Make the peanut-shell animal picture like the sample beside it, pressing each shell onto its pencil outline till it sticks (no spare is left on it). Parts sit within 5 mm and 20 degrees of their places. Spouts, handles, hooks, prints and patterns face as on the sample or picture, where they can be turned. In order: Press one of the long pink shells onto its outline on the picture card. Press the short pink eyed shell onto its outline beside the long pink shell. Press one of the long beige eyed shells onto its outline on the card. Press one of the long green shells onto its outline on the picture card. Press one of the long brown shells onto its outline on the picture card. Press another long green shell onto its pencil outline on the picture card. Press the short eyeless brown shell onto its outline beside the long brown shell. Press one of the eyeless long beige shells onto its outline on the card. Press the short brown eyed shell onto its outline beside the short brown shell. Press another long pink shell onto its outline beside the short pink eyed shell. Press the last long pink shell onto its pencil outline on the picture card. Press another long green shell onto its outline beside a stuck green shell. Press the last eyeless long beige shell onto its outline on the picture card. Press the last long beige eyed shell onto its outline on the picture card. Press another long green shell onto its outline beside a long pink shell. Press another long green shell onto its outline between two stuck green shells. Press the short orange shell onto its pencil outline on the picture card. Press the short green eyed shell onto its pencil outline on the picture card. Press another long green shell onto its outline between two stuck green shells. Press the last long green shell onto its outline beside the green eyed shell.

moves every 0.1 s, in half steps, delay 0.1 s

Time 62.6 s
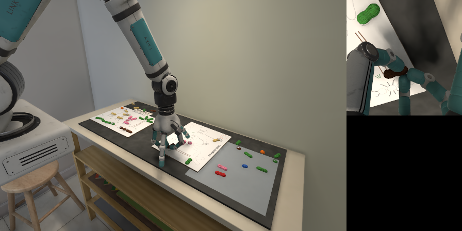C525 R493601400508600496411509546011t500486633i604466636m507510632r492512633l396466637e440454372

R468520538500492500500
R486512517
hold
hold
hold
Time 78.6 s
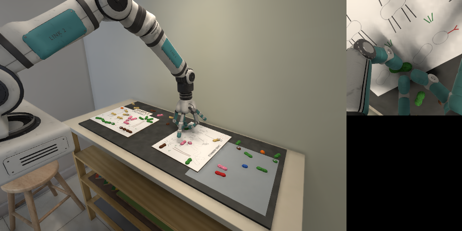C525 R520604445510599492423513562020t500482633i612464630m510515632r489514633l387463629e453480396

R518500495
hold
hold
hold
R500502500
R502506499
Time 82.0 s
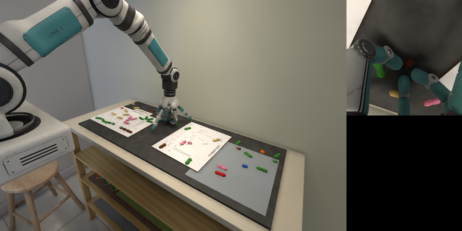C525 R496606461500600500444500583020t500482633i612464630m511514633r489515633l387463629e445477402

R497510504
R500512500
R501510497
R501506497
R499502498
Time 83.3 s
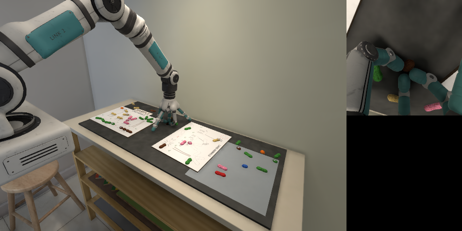C525 R495609462500600500444500583013t500485633i612464630m509512633r492511633l388463630e446479403

Ri495501504r500500499l504501504
Rt500503499i495502504m498497499r501499500l505501504
Ri497501503l503501502
hold
Ri497501503l503501503
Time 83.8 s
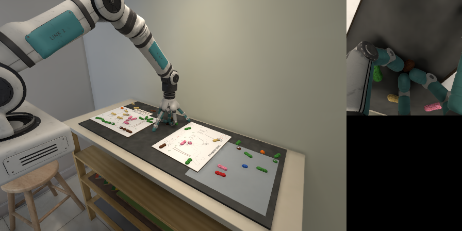C525 R495609462500600500444500583012t500486633i607465634m509513633r493510632l393465634e446479403

hold
hold
R501492497l500500499
R500482496
R501466481
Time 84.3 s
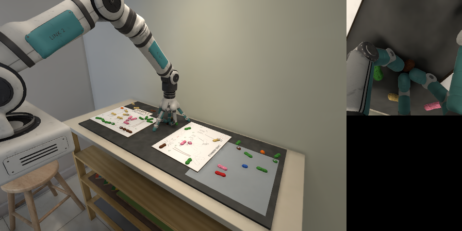C525 R495607462500600500444501583012t500486633i605466636m509513634r493510632l396466637e445478402

R502454462
R505460429496500497500
R503474398494498497500
R505488381494498497500
R506496378494498497500
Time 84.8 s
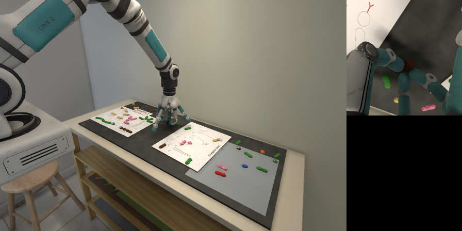C525 R496599441502600497444504583012t500486633i605466636m509513634r493510632l397466638e443466391

R506506378494498497500
R505512388494498497500
R502518417495500496500
R502520449496500497500
R500512475
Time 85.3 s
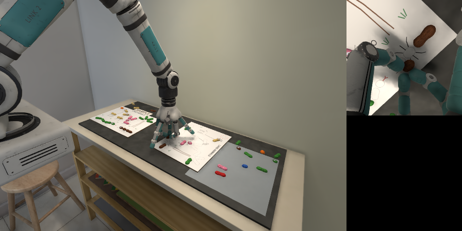C525 R497603416505600493443509582012t500486633i605466636m509513634r493510632l397466638e444461382

Rt500502499m499496497
R499498498
hold
R500500500500498500500
R496506502496494497500
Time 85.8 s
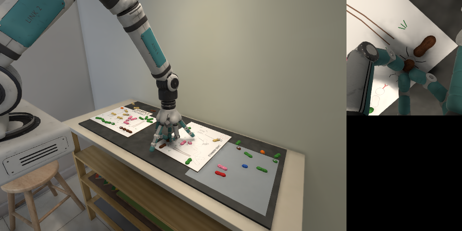C525 R497604415505600492443509581012t500486634i605466636m509512633r493510632l397466638e445461382

R495510503493490495500
R495510503495492496500
R498508501499496498500
R499506498
R499504498
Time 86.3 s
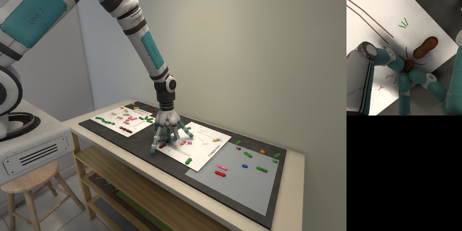C525 R497606416508599489439514578012t500486634i605466636m509512633r493510632l397466638e445462384

hold
hold
hold
Rt500501499m500498499l498499498
Rt500499500m500499500l499500500
Rm500501500r500501500
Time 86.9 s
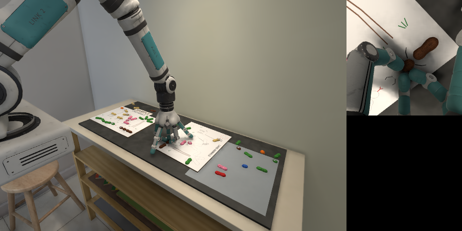C525 R497607416508599489439514578012t500485634i605466636m509512633r493510632l398467639e445463384

Rt500499500m501501500r499501500
Rt500497500i504499497m502504500r497504501l495498496
Rt500497499i506498495m502502499l493498494
Ri506498495l492497493
Ri504498496
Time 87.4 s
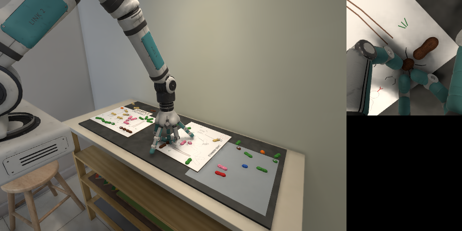C525 R497607416508599489439514578019t500482633i610465632m510514632r490514633l393465634e445463384

R499496498i503499497r499501500
R499494498l496499496
R499492498i503499497
R501490497l496499496
R499488494
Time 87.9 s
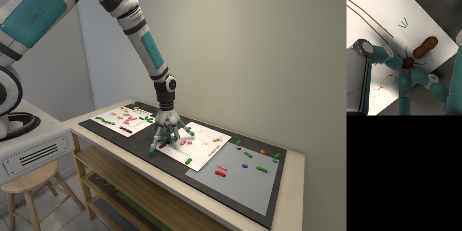C525 R497605416508599489439514578020t500482633i611464631m511514632r489514633l391464632e444462384

R498488488l496499496
R498490483
R498494483l496499496
R498498488
R499500494
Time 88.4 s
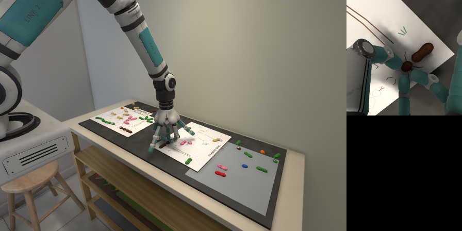C525 R496604413508599489439513578020t500482633i611464631m511514632r489514633l389464631e443460381

hold
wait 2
R504500495l497499497
R509502491
R509504491
R506506494l498499498
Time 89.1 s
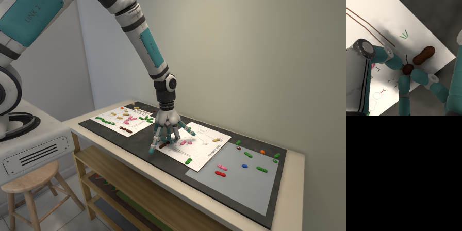C525 R498604412508599489439514578020t500482633i611464631m511514632r489514633l388464630e444461381

R503508496
R499508498
R499508498l500500499
Rm500501502
Rr500502502
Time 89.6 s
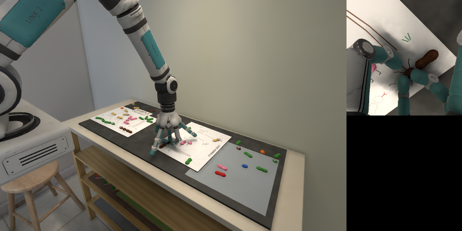C525 R498606412508599490439513578019t500482633i611464631m511513631r489513631l388464630e445461382

R501506497m500502503l497499497
Rr500503503l496499496
Rm500503504l496499496
Rr500504503
R500498496m500504504l496499496
R499488498m500504505l496499496
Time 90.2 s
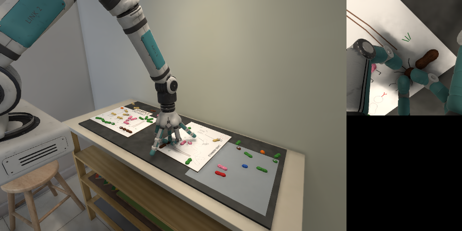C525 R498605412508599490439513578019t500482633i611464631m510514632r489514632l390464632e445461381

R491478512m500504504r500504503
R480468529500504500500m500502501r500500501
R461472558500508500500m500499498r500498499
R448480583501510502500m500498497
R438490600502512504500m500498498
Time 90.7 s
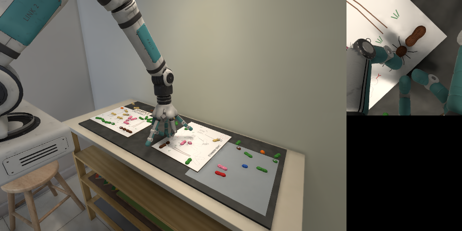C525 R491600424507599489442513581021t500482633i611464630m510516634r489515634l389464631e439459385

R436496603504514503500
R436498603504514503500
R435498602504512503500
R435498602504512503500
R435500602505514504500
